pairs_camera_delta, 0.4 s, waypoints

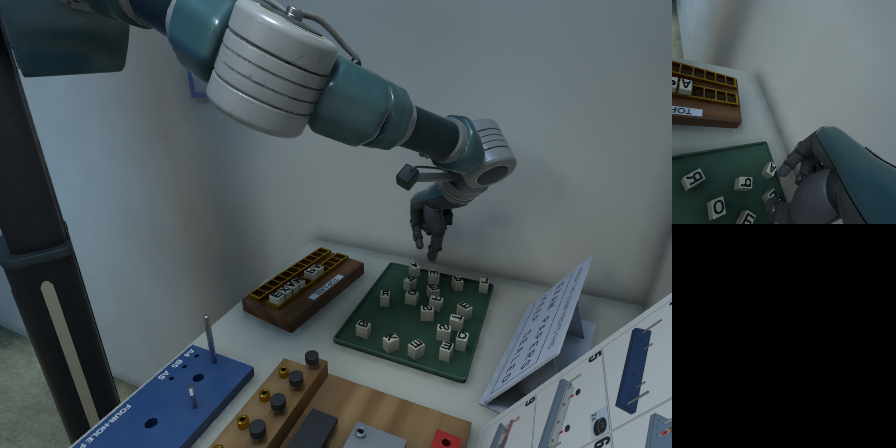R 157 41 750, 3 90 43, -30 -41 86, 15, tips 15 26 124, 16 68 125, 6 44 74, -10 40 66, -21 39 59. Base. Camera 439, -2 -91 -41

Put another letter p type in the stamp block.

position x=+67 y=+31 z=+9 rotation rx=+0.0 ry=+12.2 rz=+5.0 grip=+1 thumb thumb_x=+0 thumb_y=+0 thumb_z=+0 index index_x=+0 index_y=-1 index_z=+0 middle middle_x=+0 middle_y=+0 middle_z=+0 ring ring_x=+0 ring_y=+0 ring_z=+0 little little_x=+0 little_y=+0 little_z=+0 | base forward=+0 left=+0 turn_left=+0.0
